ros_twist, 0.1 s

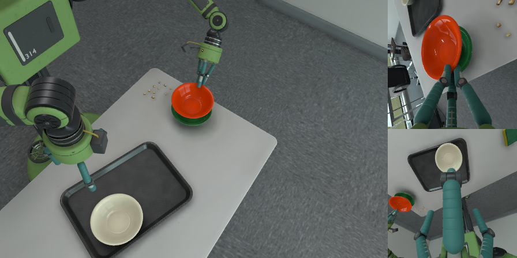R 518 -212 355, 0 0 -100, 0 -100 0, 102. L 491 320 98, 18 -69 -71, -93 12 -36, 8. Camera 830 -337 980, -24 47 -85, 82 56 8

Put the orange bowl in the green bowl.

right_twist: {linear: {x: 0.000, y: 0.000, z: 0.000}, angular: {x: 0.00, y: 0.00, z: 0.00}}
right_gripper: {position: 0.102}
left_twist: {linear: {x: -0.003, y: 0.000, z: -0.090}, angular: {x: 0.03, y: -0.08, z: -0.02}}
left_gripper: {position: 0.000}
